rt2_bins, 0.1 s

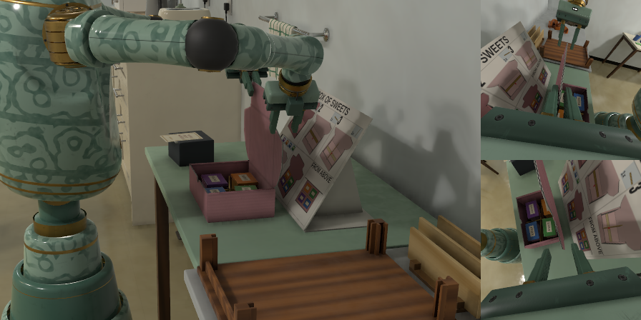R 504 -182 1023, 2 51 -86, 100 -4 0, 40. L 501 56 1059, 1 -86 -50, -100 -1 0, 12. Base. Camera 41 -1600 1412, 24 92 -30, 97 -24 1

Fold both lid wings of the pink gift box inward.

0 128 128 128 128 128 128 162 127 128 127 127 117 128 227 128 128 128
